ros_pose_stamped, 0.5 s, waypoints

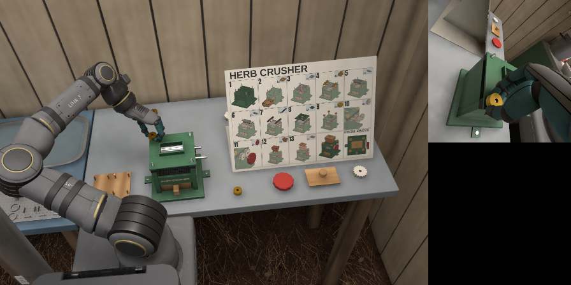R 399 -2 141, 0 -2 -100, -45 -89 1, 18, tips 11 22 104, 18 52 104, 4 53 105. Base. Camera -371 -164 956, 66 0 -75, -6 -100 -5
pose: {position: {x: 0.3985, y: -0.0020, z: 0.1413}, orientation: {x: 0.973, y: -0.232, z: 0.002, w: 0.008}}
gripper: {position: 0.0179}
thumb: {thumb_x: 0.0112, thumb_y: 0.0223, thumb_z: 0.1043}
index: {index_x: 0.0179, index_y: 0.0525, index_z: 0.1045}
middle: {middle_x: 0.0038, middle_y: 0.0531, middle_z: 0.1050}
base: {forward: 0.0000, left: 0.0000, turn_left: 0.000}

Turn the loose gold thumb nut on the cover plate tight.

pose: {position: {x: 0.3988, y: -0.0008, z: 0.1425}, orientation: {x: 0.990, y: 0.138, z: 0.000, w: 0.001}}
gripper: {position: 0.0258}
thumb: {thumb_x: 0.0112, thumb_y: 0.0174, thumb_z: 0.1045}
index: {index_x: 0.0180, index_y: 0.0568, index_z: 0.1045}
middle: {middle_x: 0.0038, middle_y: 0.0578, middle_z: 0.1051}
base: {forward: 0.0000, left: -0.0001, turn_left: 0.000}
